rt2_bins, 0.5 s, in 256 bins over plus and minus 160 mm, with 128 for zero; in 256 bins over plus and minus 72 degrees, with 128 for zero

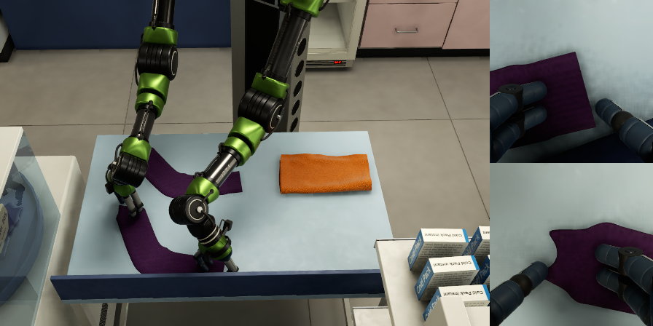R 616 -51 149, -1 0 -100, 24 97 0, 41, tips 0 -29 146, 12 29 147, -12 29 147. L 655 290 150, 0 0 -100, -3 100 0, 42, tips 0 30 146, 12 -29 146, -12 -29 146. Base. Camera 1238 735 1433, -56 -34 -76, -53 85 0

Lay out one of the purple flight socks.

0 129 132 126 127 128 128 207 128 134 128 128 123 128 128 123 128 128 124 125 128 128 128 204 128 122 128 128 132 128 128 132 128 128 128 128
